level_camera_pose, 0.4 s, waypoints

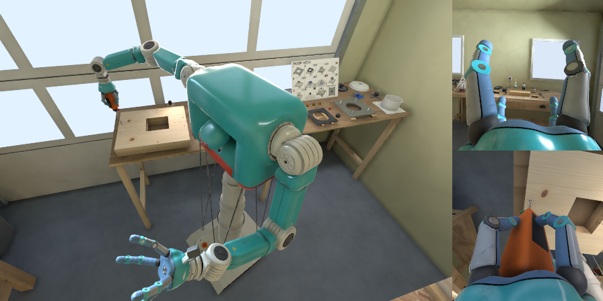R -635 688 1074, -3 100 -1, 92 2 -39, 35, tips 0 -24 122, 25 0 121, 0 25 121, -23 0 121. L -183 491 131, -81 -51 -30, 14 -65 75, 126, tips 0 73 123, 73 0 123, 0 -73 123, -73 0 123. Base. Camera 910, 2 70 71, 100 -3 0
R341672518497600499592502461035t500500500i500500500m500500500r500500500 L454623283419449470514435575126t500500500i500500500m500500500r500500500 B500500500

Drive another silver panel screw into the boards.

R342674519497600499592502461020t500531479i459500469m500459469r541500468
